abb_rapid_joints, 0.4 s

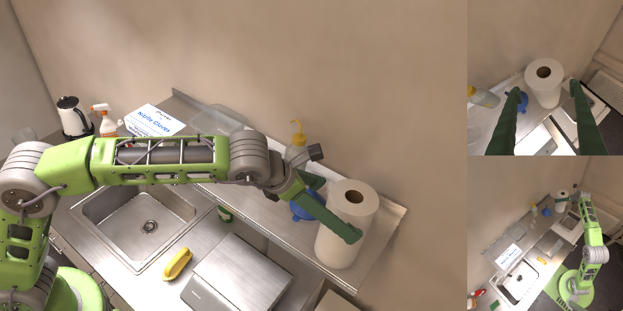R joints 48 18 72 15 48 158, 630 -524 200, 59 -36 -72, -53 -85 0, 140. Torso joints 231. Camera 86 -676 858, 55 47 -69, 65 -76 0
MoveAbsJ [47.8,18.2,71.8,15.1,48.3,158.3], vmax, fine, tool0;
g_MoveTo 140.0;
Set_torso [231.2];

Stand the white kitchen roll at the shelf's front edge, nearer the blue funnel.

MoveAbsJ [49.0,13.8,67.6,11.7,62.8,160.7], vmax, fine, tool0;
